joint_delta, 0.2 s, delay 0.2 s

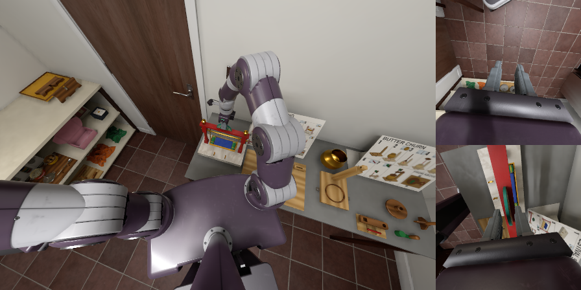R joints -5 29 27 93 2 31 124, 457 -149 311, 0 1 -100, 87 -50 -1, 28. L joints 85 2 20 125 0 33 -30, 83 466 412, 0 1 -100, -82 57 1, 30. Torso joints 965. Base. Camera 4 -12 981, 45 -10 -89, -21 -98 0

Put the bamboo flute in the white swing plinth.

R509400474554487568431500 L500500500500500500500500 B500500500
